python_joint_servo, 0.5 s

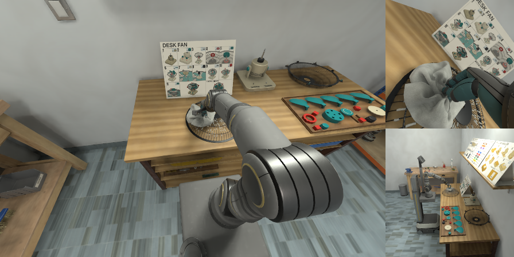R joints 22 -11 22 126 6 27 -2, 448 25 59, 1 0 -100, 100 -1 1, 0, tips 19 42 102, 19 53 107, 5 35 101. Torso joints 418. Base. Head -9 53. Camera 13 148 533, 60 -9 -79, -15 -99 0
arm.servo_j([0.375, -0.192, 0.388, 2.205, 0.107, 0.463, -0.042])
arm.gripper.move(0.000)
arm.move_thumb(0.019, 0.042, 0.102)
arm.move_index(0.019, 0.053, 0.107)
arm.move_middle(0.005, 0.035, 0.101)
torso.move(0.418)
base.move(0.000, 0.000, 0.000)
head.move(-0.148, 0.919)

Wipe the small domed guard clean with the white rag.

arm.servo_j([0.291, -0.329, 0.054, 2.343, 0.314, 0.515, -0.453])
arm.move_thumb(0.019, 0.070, 0.083)
arm.move_index(0.015, 0.019, 0.090)
arm.move_middle(0.004, 0.032, 0.099)
